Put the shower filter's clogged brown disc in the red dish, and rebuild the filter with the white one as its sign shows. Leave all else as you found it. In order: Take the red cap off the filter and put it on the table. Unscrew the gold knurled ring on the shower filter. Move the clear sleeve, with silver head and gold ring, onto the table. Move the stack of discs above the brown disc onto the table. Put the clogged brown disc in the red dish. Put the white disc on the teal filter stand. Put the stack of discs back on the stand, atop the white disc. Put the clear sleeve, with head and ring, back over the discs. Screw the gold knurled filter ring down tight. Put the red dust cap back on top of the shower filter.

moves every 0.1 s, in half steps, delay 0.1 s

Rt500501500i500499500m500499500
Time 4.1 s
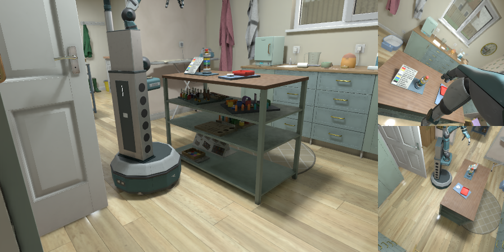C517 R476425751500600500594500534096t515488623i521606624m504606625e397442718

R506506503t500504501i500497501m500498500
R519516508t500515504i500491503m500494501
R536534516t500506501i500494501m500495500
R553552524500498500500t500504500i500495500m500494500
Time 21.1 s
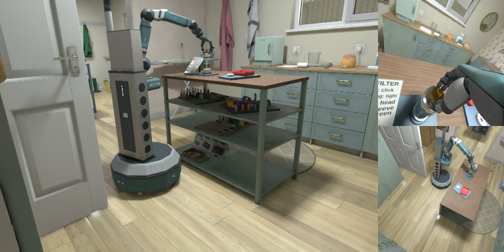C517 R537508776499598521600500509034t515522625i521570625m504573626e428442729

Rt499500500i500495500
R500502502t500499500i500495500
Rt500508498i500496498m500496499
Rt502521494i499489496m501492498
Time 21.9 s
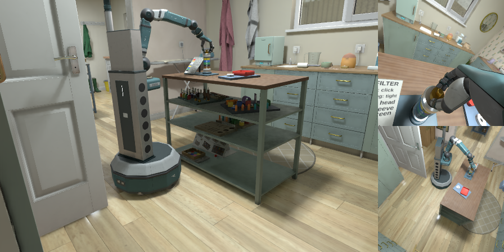C517 R537508776499598520600499509029t516525624i522566625m504572625e428442729

R500500504484478500500
R501500506480472498500
R501500506479470496500i498480493m500495499
R501500506479468494500
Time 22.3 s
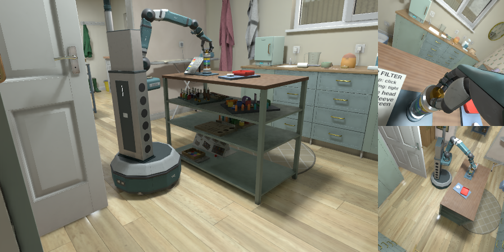C517 R537508776498600507596500526026t516525624i522566625m504566624e430442730

R499500506479468492500
R499500506479468492500
R500502504479468490500
R500502504481468490500
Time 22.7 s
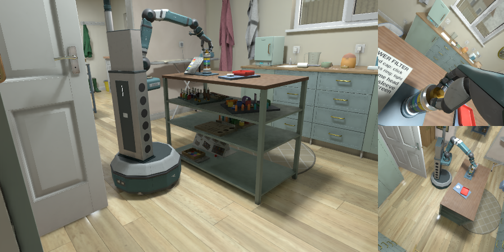C517 R537508777503600495589500545026t516525624i520566625m504567624e430442731

R498502504480468488500
R498502502480468488500
R498502502480470486500
R500504502482470486500
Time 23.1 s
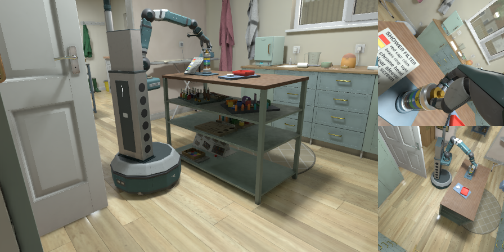C517 R537508777514598483577500564026t516525624i520566625m504567624e429442731

R500504502484474486500
R500504500489482489500t500531488m500494497
hold
hold
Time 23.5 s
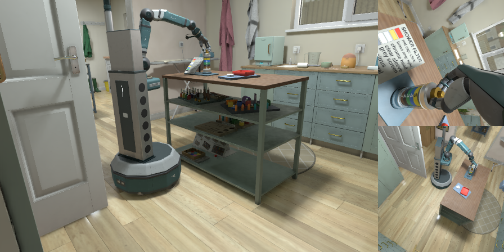C517 R537508777526594477567500575026t517525624i520566625m504566624e427442730

hold
hold
Rt499516496i501490497m500497499
Rt501500500i500499500m500499500
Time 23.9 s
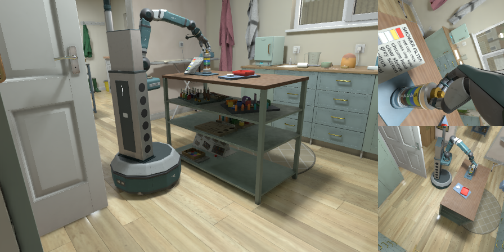C517 R536508777526594477566500575026t517525624i520566625m504566624e427442730

Rt500498500i500502500m500502500
Rt500497500i499505500m500505500
Rt499492499i500510500m500510500
Rt498492500i501512501m500508501
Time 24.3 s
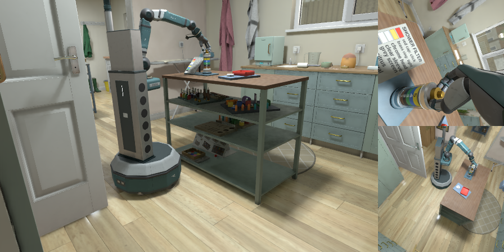C517 R537508777526594477566500575032t517522624i520568625m504569624e427442730

Rt498495500i501512501
Rt499499501i501506501
R504500502504506504500t499490500i501510500m500512500
R508498503509514509500t500485500i500513500m500517500
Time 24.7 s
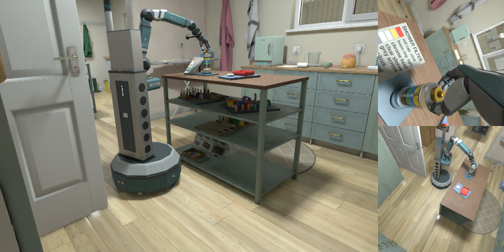C517 R537508777526594477567500575048t515515624i521580626m504576625e427442730

R512498503514522512500
R512498503516524512500
R510498503516526512500i500502500
R513500505516526512500
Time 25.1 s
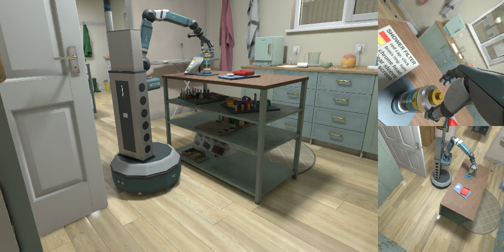C517 R539508778513598484579500561077t515501624i521593626m504593625e431443732

R512500503516526512500
R512500503515526510500
R510500501517526508500
R510498501517526506500
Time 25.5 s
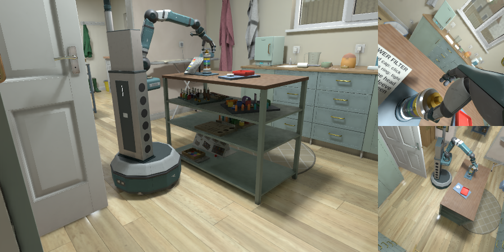C517 R541508779504600493588500548078t515500624i521593626m504593625e434444732

R508498501513520505500
R504500502
hold
R498500500500500500500
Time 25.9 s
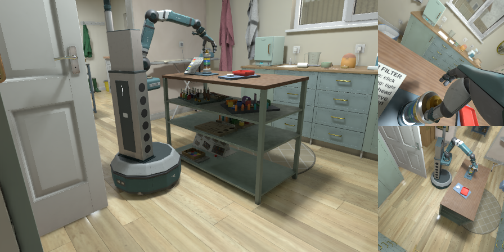C517 R542508780500600500593500537078t515500624i521593626m504593625e435444733

R500500500
R507500493500502500500
R520500482500504500500
R531500476500506500500
R540500479500506500500
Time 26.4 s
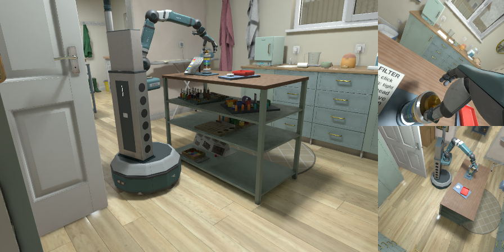C517 R543508778500600500593500536080t516498624i521593626m504593625e436444733

R541500493t498505501
R539500509t500507501
R533500522500498500500t502508501
R522500532500496500500t505507501
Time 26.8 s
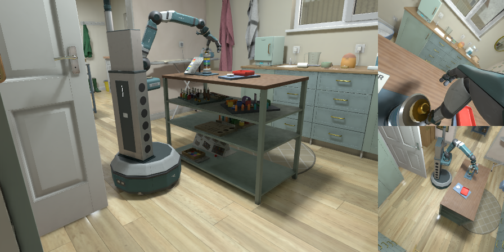C517 R552508777500600500594500534080t511498624i521593626m504593625e444447735

R506500538500494500500t506505501
R491500539500492498500
R478500533500492498500t502499500
R466500522500494500500t499497500
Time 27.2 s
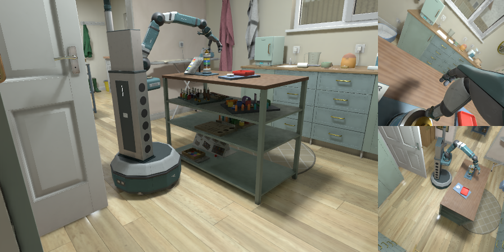C517 R553508784500600500593500538074t516504625i521593626m504593625e446448737

R463498508t499496500
R461500493
R467500478500502500500t498492499
R480500466500504500500
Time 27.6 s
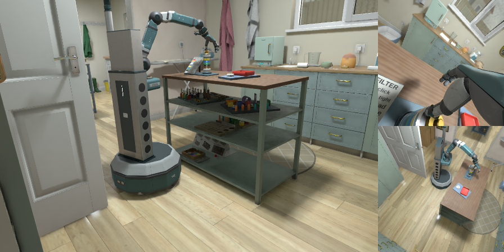C517 R546508786500600500592500540073t518505625i521593626m504593625e440446736

R495500460500506500500t494493498
R509500459500508500500t492496499
R522500467500508500500t492500499
R534500478500506500500t494503500
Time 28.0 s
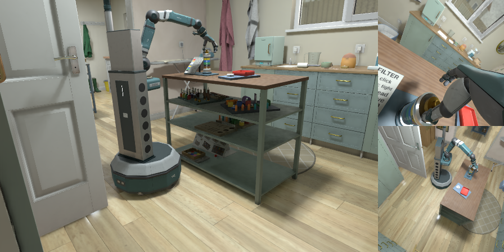C517 R545508778500600500594500535083t515495623i521593626m504593625e437444733

R539500491t497504500
R539502507t500505501
R531502521500498500500t502504501
R520500532500496500500t503504501
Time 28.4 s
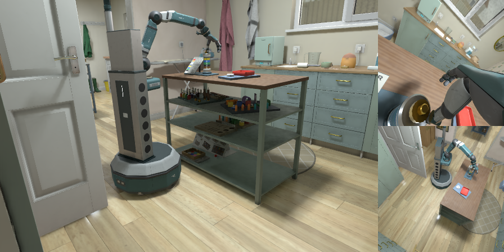C517 R551508777500600500594500533080t510498623i521593626m504593625e442446734

R504498538500494500500t504503501
R491500539500492500500t505501501
R476500533500492500500
R466500522500494500500t504498500
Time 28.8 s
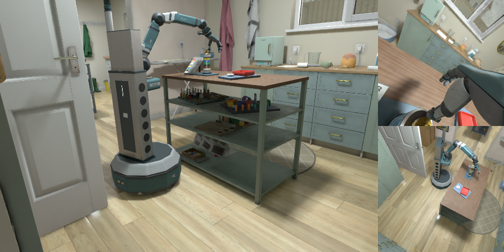C517 R553508784500600500593500537075t513503625i521593626m504593625e446448737

R462500506t502498499
R461500493t501495499
R467500478500502500500t499493499
R480500466500504500500t497493499
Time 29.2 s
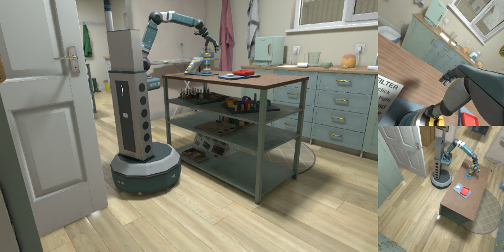C517 R545508786500600500592500540073t518505625i521593626m504593625e439445735

R495500458500506500500t496493499
R509500459500508500500t494496499
R524500465500508500500t493499500
R536500478500506500500t493502500
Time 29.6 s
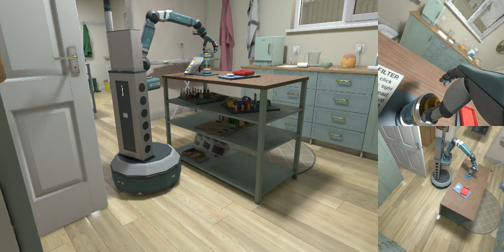C517 R544508778500600500594500535083t518495624i521593626m504593625e437444733

R539500491t494505500
R539500507t498507501
R533500520500498500500t501507501
R522500532500496500500t503505501
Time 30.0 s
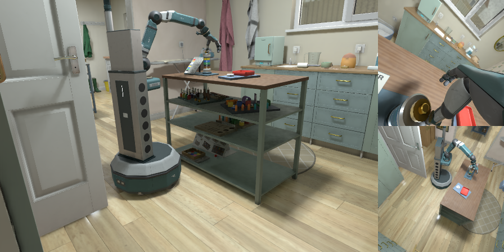C517 R551508777500600500594500533081t510497623i521593626m504593625e442446734

R506500538500494500500t505504501
R491500539500492500500t505502501
R477500531500492500500t505500500
R466500520500494500500t503498500
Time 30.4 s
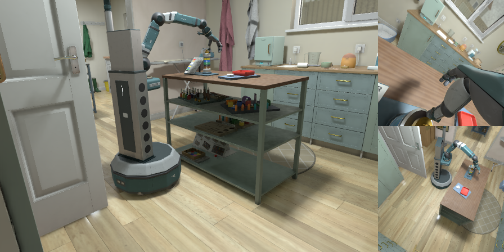C517 R552508785500600500592500538075t514503625i521593626m504593625e445448737

R462500506
R461500493t500495500
R467500478500502500500t498493499
R480500466500504500500t497493499
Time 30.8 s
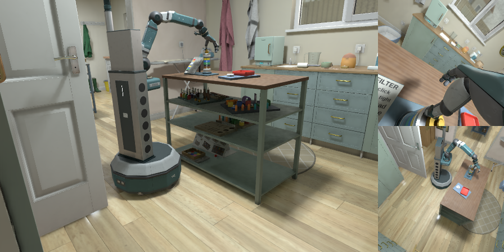C517 R545508785500600500592500540074t518504625i521593626m504593625e439445735

R493500459500506500500t495494499
R503500453500508500500t493496499
R506500463500506500500
R504500481t496502500
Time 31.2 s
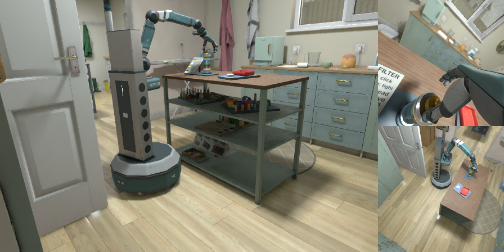C517 R543508778500600500593500536081t516496624i521593626m504593625e436444733

Rt500503501
R502500498500500500500t502503501
hold
hold
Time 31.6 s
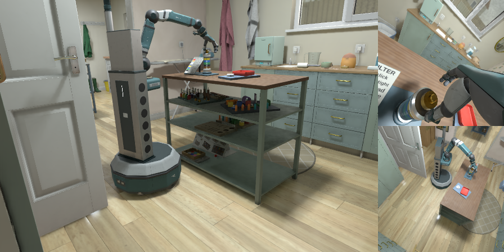C517 R544508776500600500594500535079t514499625i521593626m504593625e436444732

R518500498500502500500
R534498498t500501500
R541500503500502500500
R538500512
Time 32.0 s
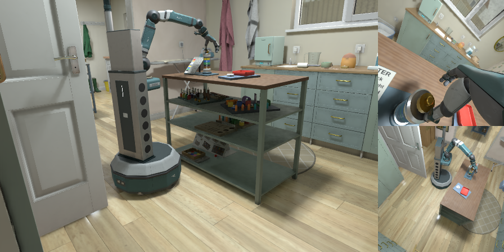C517 R548508775500600500594500534081t513497624i521593626m504593625e440446733

R531500523500498500500t503505501
R522500532500496500500t505505501
R506500538500494500500
R491500539500494500500t506502500
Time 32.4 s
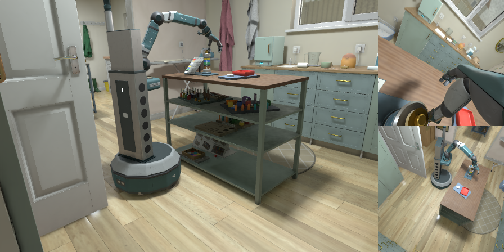C517 R554508779500600500594500535077t512501624i521593626m504593625e445448736

R478500533502494500500t505500500
R469500524502494500500
R465498510t499498500
R463500496500498500500
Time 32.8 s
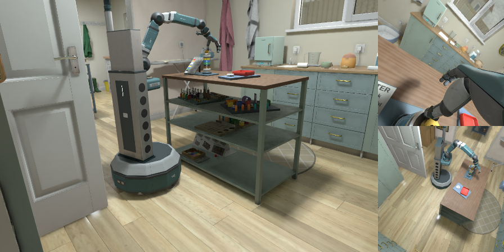C517 R550508786500600500592500539075t518503625i521593626m504593625e444447737

R470500481500500500500t497497500
R476500471500502500500t496496499
R490500463500506500500
R503500459500508500500t493497499
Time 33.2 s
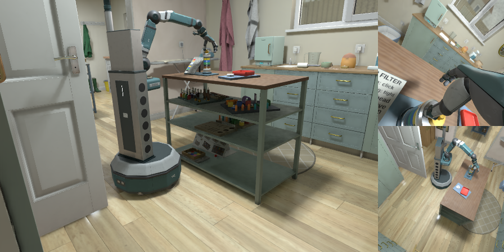C517 R543508782500600500592500539077t520501625i521593626m504593625e437444733

R520500465500508500500t492499499
R531498474500506500500t493502500
R539500485498504500500t494504500
R540500499t497505501
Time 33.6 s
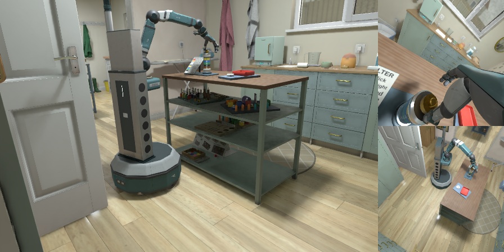C517 R547508776500600500594500534082t512496623i521593626m504593625e439445733

R536500514500500500500t500505501
R527500525500498500500t503505501
R512500535500494500500
R500500538500492500500t504501500
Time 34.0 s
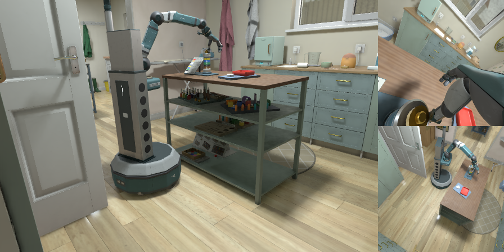C517 R554508779500600500594500535077t511501624i521593626m504593625e446448736

R486500536500492498500t504499500
R475500529500494500500t504498500
R466500518500496500500t503497500
R460500505500498500500
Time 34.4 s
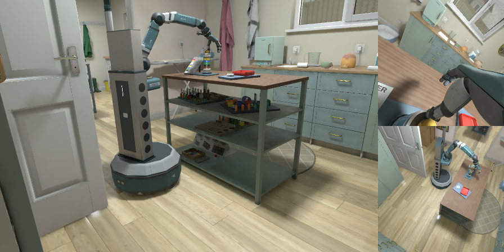C517 R551508786500600500592500539074t514504625i521593626m504593625e445448737

R462500488t501494500
R469500475500502500500t499493499
R482500466500506500500t497493499
R495500460500506500500t495495499
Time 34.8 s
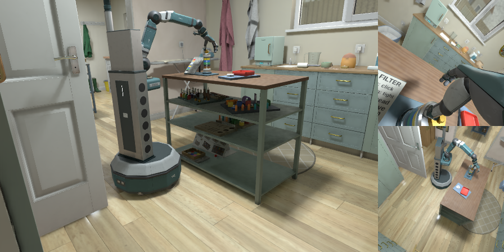C517 R544508784500600500592500539077t520501625i521593626m504593625e437445734

R511500460500508500500t494497499
R524500465500508500500t494500500
R534500478500506500500t494503500
R539500491t495506501
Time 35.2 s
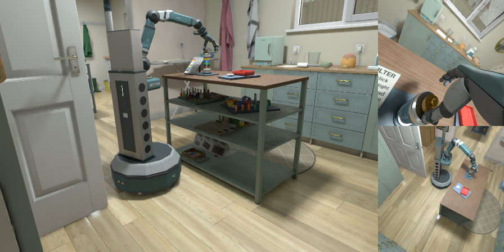C517 R546508776500600500594500534085t515493623i521593626m504593625e439445733

R537500508t498507501
R532500518500498500500t501508501
R522500530500496500500t504507501
R510500537500494500500t505505501
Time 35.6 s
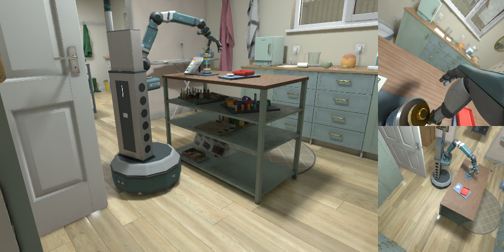C517 R552508778500600500594500534080t509498624i521593626m504593625e444447735

R499502540500494500500t506502501
R491500539500494500500t504500500
R491500525500496500500t502498500
Rt500497500
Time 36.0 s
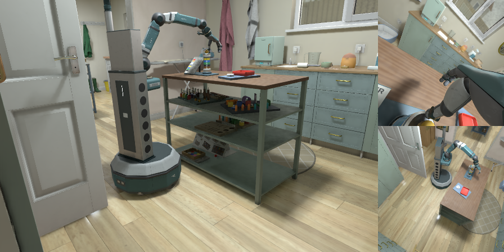C517 R552508787500600500592501539075t515503625i521593626m504593625e446448738

hold
hold
R484500502500498498500
R468500500
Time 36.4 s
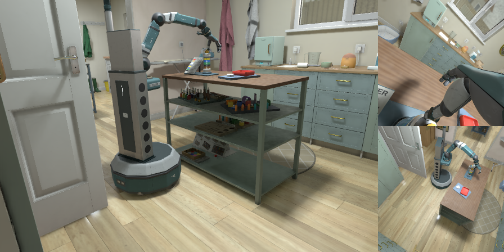C517 R551508787500600500592500539078t515500625i521593626m504593625e445448737

R459498491500498500500
R462500482
R472500471500504500500t498496499
R483500462500506500500t496495499
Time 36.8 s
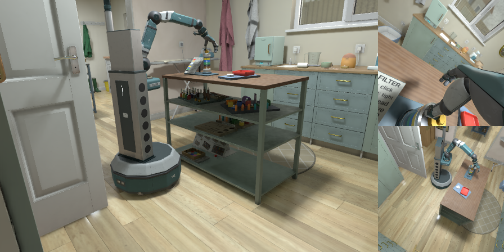C517 R545508785500600500592500540075t519503625i521593626m504593625e440446735

R501500458500508502500t493496499
R517500460498508502500t492498499
R533500472500506500500t494503500
R540500483500504500500t497504500
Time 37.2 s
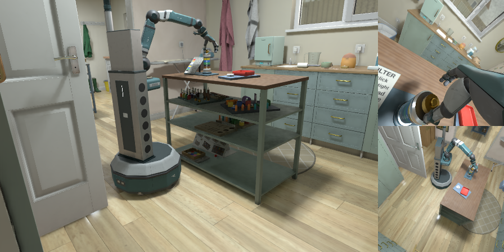C517 R546508776500600500594500534082t512496623i521593626m504593625e438445733

R542500495500502500500t500505500
R541500503500502500500t502505501
R527500503t503503501
Rt503501501
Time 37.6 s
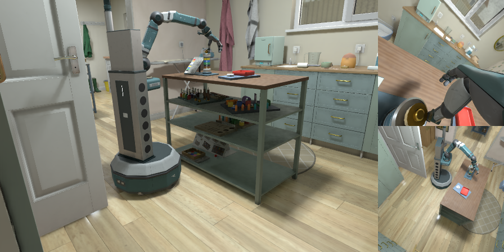C517 R554508776500600500595500533077t512500624i521593626m504593625e444447734

hold
Rt502499500
R500502498
R488500485500502500500
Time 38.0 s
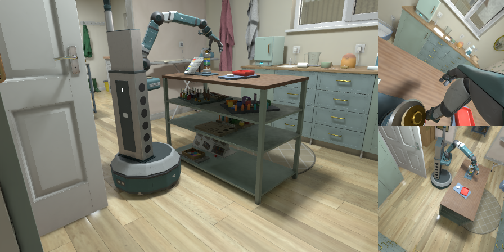C517 R554508776500600500595500533077t515501625i521593626m504593625e445447735

R475500477
R464498482
R457500495500498500500
R461500507500496500500
